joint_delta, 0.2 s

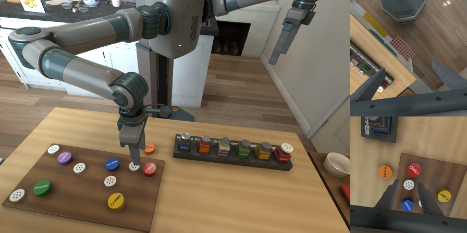R joints 79 94 -82 112 -90 87 -17, 406 -599 91, 0 1 -100, 57 -82 0, 52. L joints 112 12 -89 85 -69 97 -105, 586 -17 318, 0 0 -100, 0 100 0, 128. Torso joints 611. Base. Camera 703 -800 593, -45 58 -68, 75 65 5

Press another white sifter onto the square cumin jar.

R470523473494486445471500 L500500500499500500499500 B500500500
